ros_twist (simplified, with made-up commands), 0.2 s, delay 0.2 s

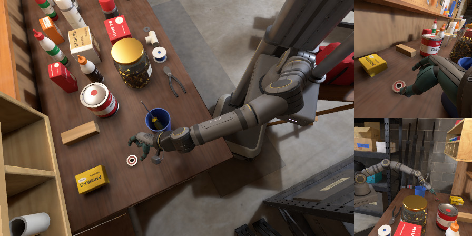R 562 -447 75, 57 -33 -75, -45 -89 5, 38, tips 13 5 105, 13 74 106, 5 37 62. Camera 620 -237 743, -32 -16 -93, -36 93 -4

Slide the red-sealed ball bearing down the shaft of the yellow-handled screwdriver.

twist: {linear: {x: 0.000, y: 0.001, z: -0.005}, angular: {x: 0.00, y: -0.02, z: -0.02}}
gripper: {position: 0.039}
thumb: {thumb_x: 0.000, thumb_y: 0.000, thumb_z: 0.000}
index: {index_x: 0.000, index_y: 0.000, index_z: 0.000}
middle: {middle_x: 0.000, middle_y: 0.000, middle_z: 0.000}
